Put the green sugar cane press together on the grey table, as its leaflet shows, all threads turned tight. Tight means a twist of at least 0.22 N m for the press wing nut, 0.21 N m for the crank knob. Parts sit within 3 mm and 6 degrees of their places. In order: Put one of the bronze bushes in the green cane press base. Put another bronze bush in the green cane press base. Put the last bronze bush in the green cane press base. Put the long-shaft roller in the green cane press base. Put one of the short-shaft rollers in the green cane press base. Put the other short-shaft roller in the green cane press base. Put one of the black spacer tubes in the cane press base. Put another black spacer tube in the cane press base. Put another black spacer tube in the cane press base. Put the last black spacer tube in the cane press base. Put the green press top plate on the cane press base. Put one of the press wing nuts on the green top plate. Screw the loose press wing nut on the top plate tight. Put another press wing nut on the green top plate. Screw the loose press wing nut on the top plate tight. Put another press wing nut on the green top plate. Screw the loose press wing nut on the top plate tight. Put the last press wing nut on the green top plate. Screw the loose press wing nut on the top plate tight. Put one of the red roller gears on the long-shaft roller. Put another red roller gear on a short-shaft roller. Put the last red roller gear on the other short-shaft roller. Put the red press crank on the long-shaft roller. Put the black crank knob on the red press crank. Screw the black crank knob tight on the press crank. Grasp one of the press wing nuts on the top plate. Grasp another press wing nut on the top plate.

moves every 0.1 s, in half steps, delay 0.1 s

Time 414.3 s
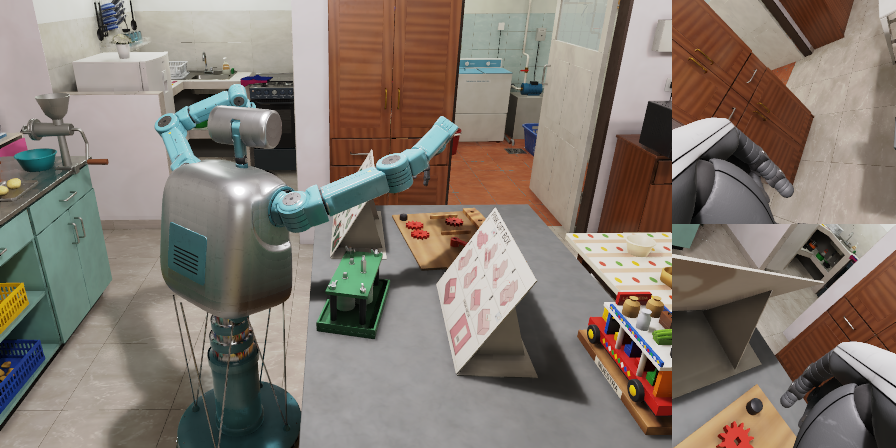C524 R573656692500600500465500594041t516508624i515585625m507543574e542626618 L429643773500600501434500425016t515475624i515432625m506456574e347623745

R505570505
R507586504
R508596506500498500500e510542497
R508600506e506540498
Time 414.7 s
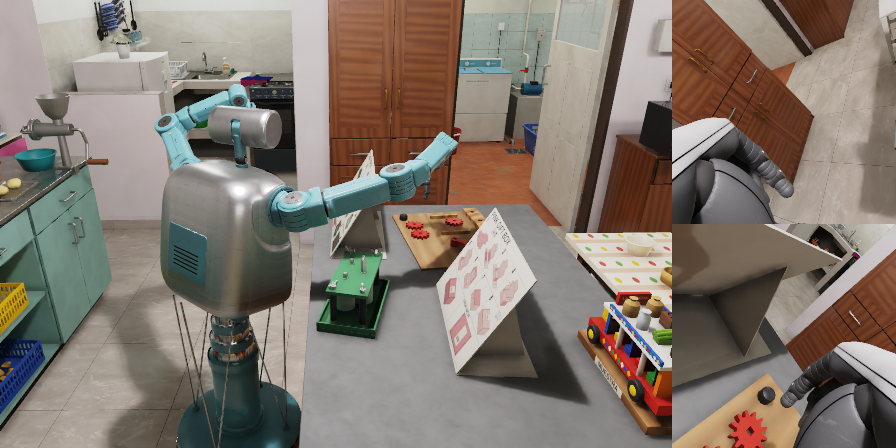C524 R575671693500600500465500593041t516508624i515585625m507543574e544633616 L430643773500600501434500425016t515475624i515432625m506456574e346623745

R507596504e507540504
R507582502e503534503
R507566502
R503544503
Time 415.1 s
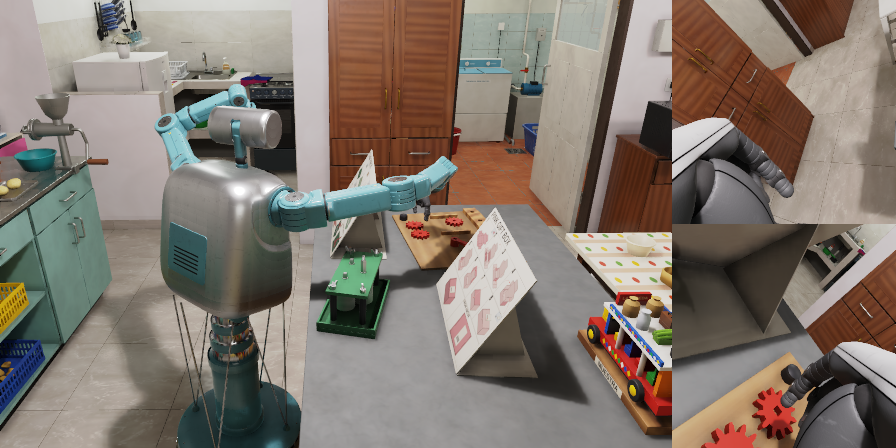C524 R576691694500600499464500593041t516508624i515585625m507543574e545641617 L430643773500600501434500425016t515475624i515432625m506456574e346623745

R503528503
R502512501
hold
hold
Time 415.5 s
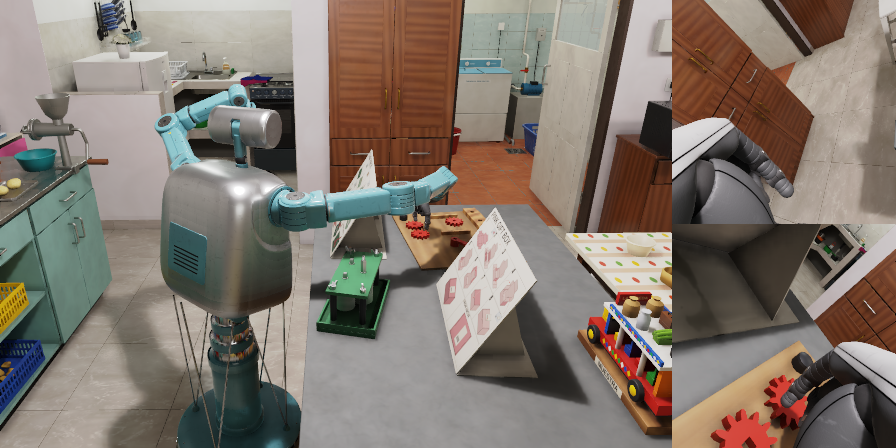C524 R577698695500600500464500593041t516508624i515585625m507543574e545645618 L430643773500600501434500425016t515475624i515432625m506456574e346623745

R498516501
R498534501
R500540500
R500534500
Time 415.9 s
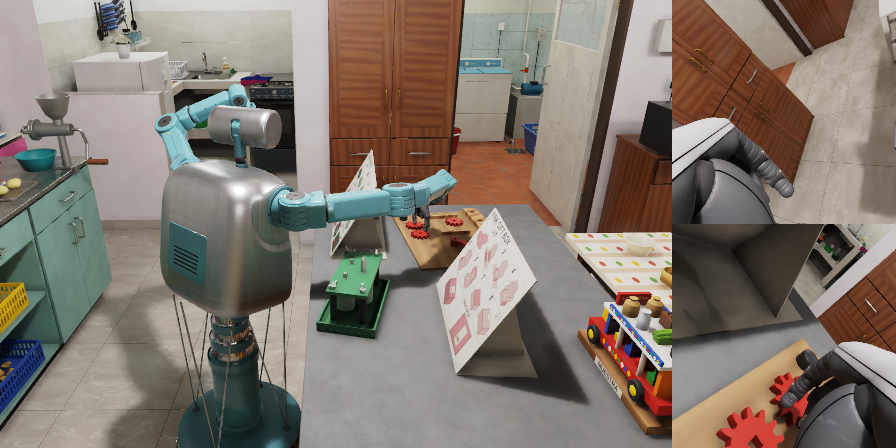C524 R577702695500600500464500593041t516508624i515585625m507543574e545646618 L429643773500600501434500425016t515475624i515432625m506456574e346623745

R500524500
R500516500
R500510500
hold
